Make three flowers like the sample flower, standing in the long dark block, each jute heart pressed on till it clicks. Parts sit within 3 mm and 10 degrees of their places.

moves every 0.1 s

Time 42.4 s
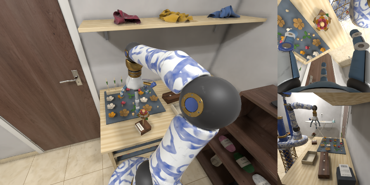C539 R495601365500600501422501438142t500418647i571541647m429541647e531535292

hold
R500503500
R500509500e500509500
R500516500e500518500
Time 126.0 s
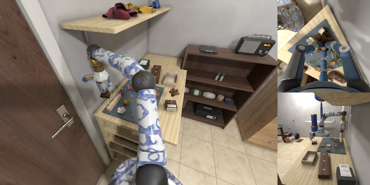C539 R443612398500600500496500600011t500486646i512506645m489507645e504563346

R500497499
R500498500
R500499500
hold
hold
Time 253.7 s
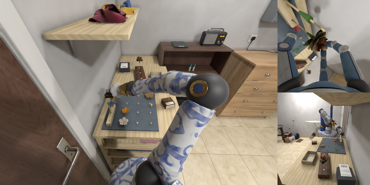C539 R452614398436553556460415535061t500417646i514508649m486507648e544545312

R499490500
R499485500
R500482501
R499480502
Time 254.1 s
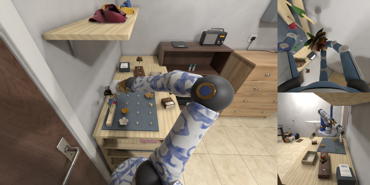C539 R452609398436553556460415535061t500417646i514508649m486507648e547547311

R500480502499503499500
R503483503497508498500
R505486503495513497500
R507488504495517496500
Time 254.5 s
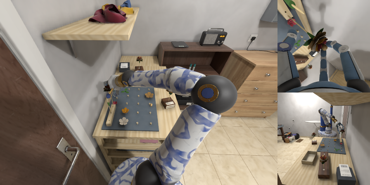C539 R453602399444557560462418543061t500417646i514508649m486507648e544543307

R507490504495518496500
R507491505496519497500
R508492506497519498500
R509492505499519498500
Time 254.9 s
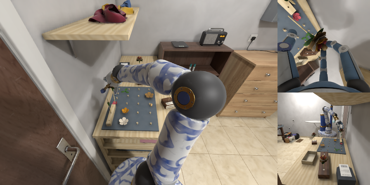C539 R457598402464563569473423557061t500417646i514508649m486507648e526535296

R509492505500520498500
R509493506501520498500
R508493506502519499500
R509494506503519499500
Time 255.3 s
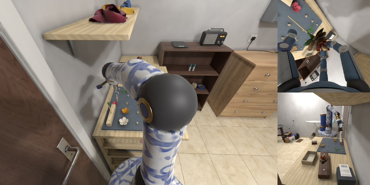C539 R461595404487563576488423562061t500417646i514508649m486507648e510532289

R509494506505519499500
R509494506506519500500
R510494507507518500500e470504495
R511494507507517500500
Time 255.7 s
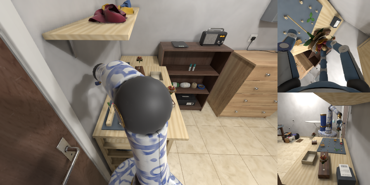C539 R466593407509557582505418557061t500417646i514508649m486507648e499533288

R507496505506512500500
hold
hold
hold
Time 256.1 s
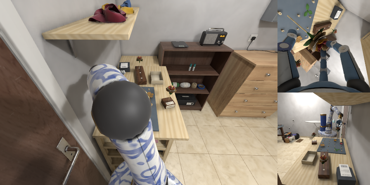C539 R468592408517553583511415552061t500417646i514508649m486507648e493534287

R500499500
B499499500
B497497502
B493493506
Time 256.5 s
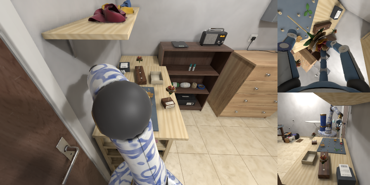C539 R468592408517553583510415552061t500417646i514508649m486507648e493534287

B487488510
B482483513
B478478516
R501500500 B475474519
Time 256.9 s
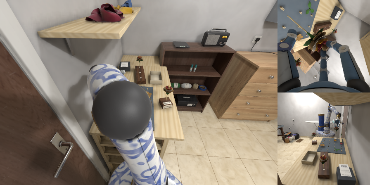C539 R468592408517553583510415552061t500417646i514508649m486507648e491534287

B471471521
B468468523
B466465526
B464463527
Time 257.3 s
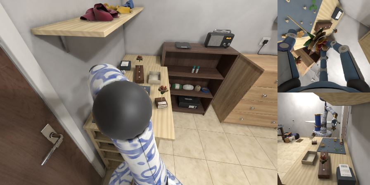C539 R468592408517553583510415552061t500417646i514508649m486507648e490534287

B463462528
B462461528
B462461529
B462462528
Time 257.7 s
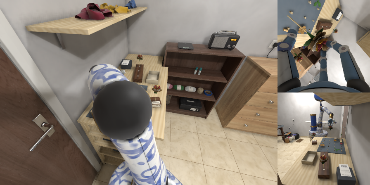C539 R468592408517553583510415552061t500417646i514508649m486507648e493534287

B464464527
B466465526
B468468524
B471471521
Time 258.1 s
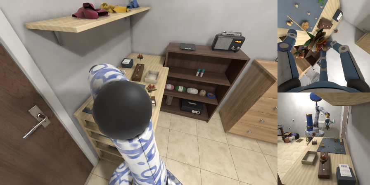C539 R468592408517553583511415552061t500417646i514508649m486507648e491534287

B475474519
B478478516
B482483513
B487488510
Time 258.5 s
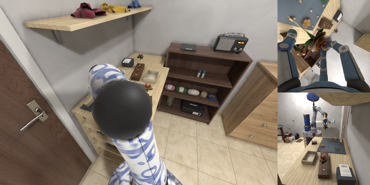C539 R468591408517553583511415552061t500417646i514508649m486507648e492534287

B492492506
hold
B498495503
B496487507
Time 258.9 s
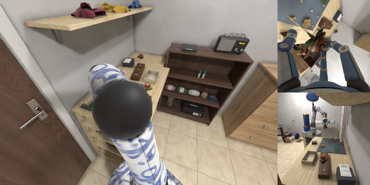C539 R468592408517553583510415552061t500417646i514508649m486507648e493534287

B493477513
B490469517
B488463521
B487458523
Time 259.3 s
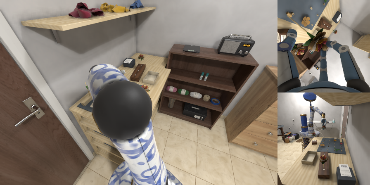C539 R468592408517553583510415552061t500417646i514508649m486507648e491534286

B486455525
B486454525
B486455525
B487458523
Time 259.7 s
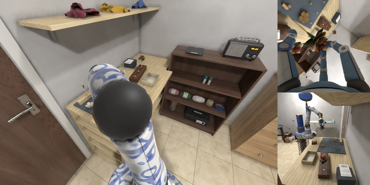C539 R468592408517553583510415552061t500417646i514508649m486507648e491534286

B488463521
B491470517
B493478512
B496488507
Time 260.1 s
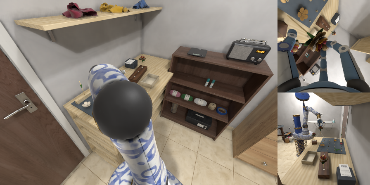C539 R468592408517553583511415552061t500417646i514508649m486507648e493534286

hold
B500499500
B500499500
B500497501
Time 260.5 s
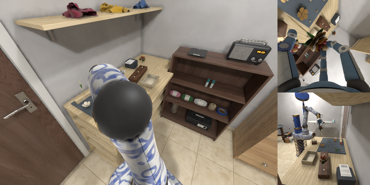C539 R468592408517553583510415552061t500417646i514508649m486507648e493534286

B500496502
B500495503
B500495503
B501494503
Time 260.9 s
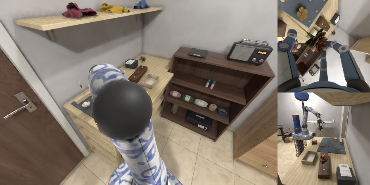C539 R468592408517553583510415552061t500417646i514508649m486507648e493534286

B501493504
B501493504
B500492504
B500491505
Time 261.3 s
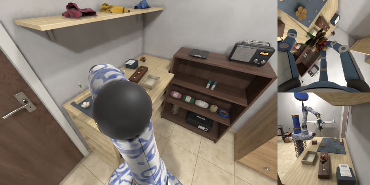C539 R468592408517553583510415552061t500417646i514508649m486507648e493534286

B500490505
B501490505
B501490505
B501490506
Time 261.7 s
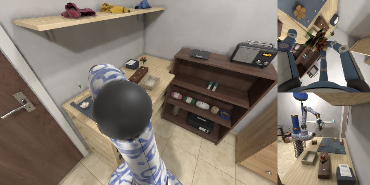C539 R468592408517553583510415552061t500417646i514508649m486507648e493534286

B501490506
B501489506
B500489506
B500489506
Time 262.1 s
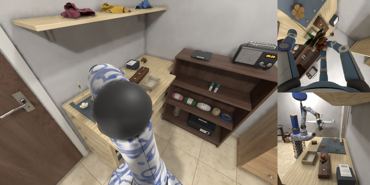C539 R468592408517553583510415552061t500417646i514508649m486507648e492534286

B501489506
B501489506
B501490505
B500491505
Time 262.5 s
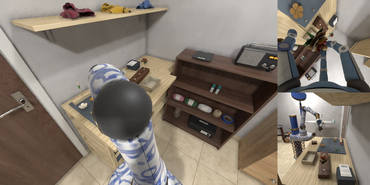C539 R468592408517553583510415552061t500417646i514508649m486507648e493534287

B500491505
B500491505
B501491504
B501492504
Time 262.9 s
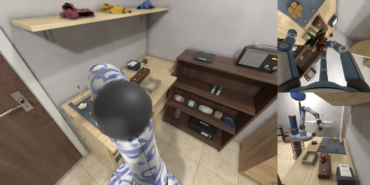C539 R468592408517553583510415552061t500417646i514508649m486507648e493534286

B501493504
B500494504
B500494503
B500495502
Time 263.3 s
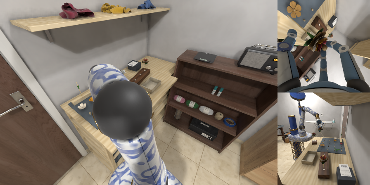C539 R468592408517553583510415552061t500417646i514508649m486507648e493534287

B500496502
hold
B500498501
hold
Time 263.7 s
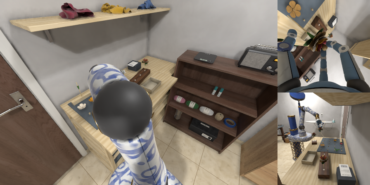C539 R468592408517553583510415552061t500417646i514508649m486507648e493534287

hold
hold
B500498501
B501497502
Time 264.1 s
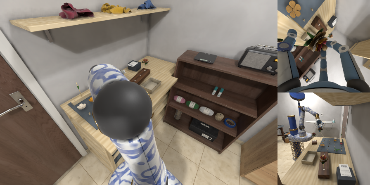C539 R468592408517553583510415552061t500417646i514508649m486507648e493534287

B501496503
B500495503
B500494503
B500494503
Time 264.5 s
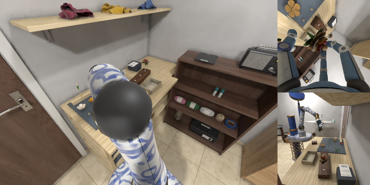C539 R468592408517553583510415552061t500417646i514508649m486507648e492534286

B501493504
B501492504
B500491504
B500491505
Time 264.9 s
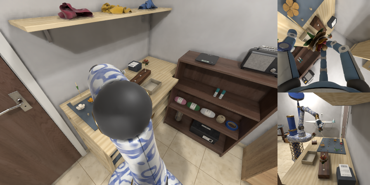C539 R468592408517553583510415552061t500417646i514508649m486507648e493534286

B501491506
B501490505
B500490505
B500489506
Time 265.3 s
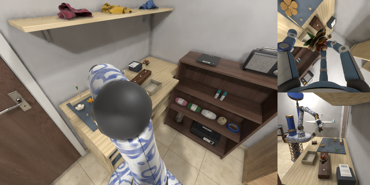C539 R468592408517553583510415552061t500417646i514508649m486507648e492534286

B501489506
B501489506
B501489506
B501489506
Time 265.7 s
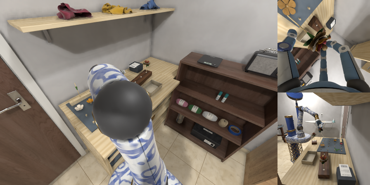C539 R468592408517553583510415552061t500417646i514508649m486507648e493534287

B501490505
B500490505
B500490506
B500490506
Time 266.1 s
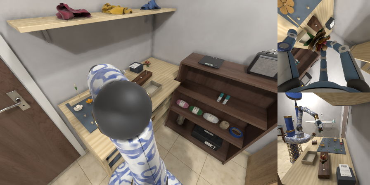C539 R468592408517553583510415552061t500417646i514508649m486507648e492534286

B501491505
B501492504
B501492504
B500492504
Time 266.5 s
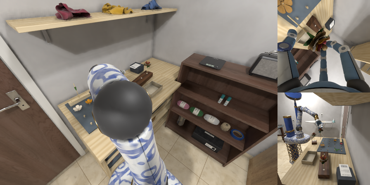C539 R468592408517553583510415552061t500417646i514508649m486507648e493534287

B500493504
B500495503
B500496502
B500496502
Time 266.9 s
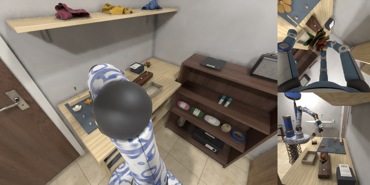C539 R468592408517553583510415552061t500417646i514508649m486507648e493534287

B501497502
B501498501
hold
hold
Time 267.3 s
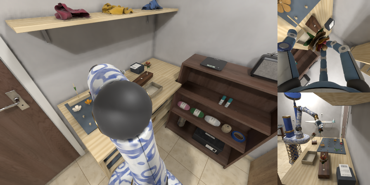C539 R468592408517553583510415552061t500417646i514508649m486507648e493534287

B500499501
B500498501
B500497502
B500496502
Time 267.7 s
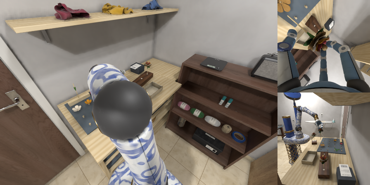C539 R468592408517553583510415552061t500417646i514508649m486507648e493534287

B500495502
B500494503
B500494503
B500493504
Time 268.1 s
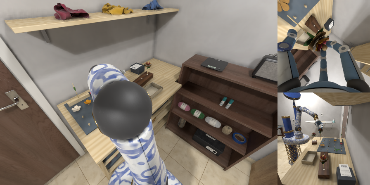C539 R468592408517553583510415552061t500417646i514508649m486507648e493534287

B501493504
B501492505
B501491505
B500490505
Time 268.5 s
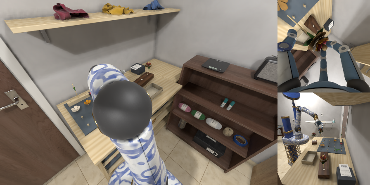C539 R468592408517553583510415552061t500417646i514508649m486507648e493534286

B500490505
B501490505
B501490506
B501489506
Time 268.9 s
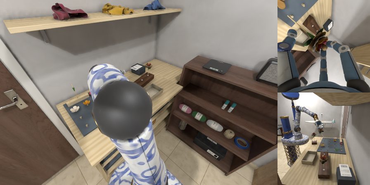C539 R468592408517553583510415552061t500417646i514508649m486507648e493534286

B500489506
B500489506
B501489506
B501489505
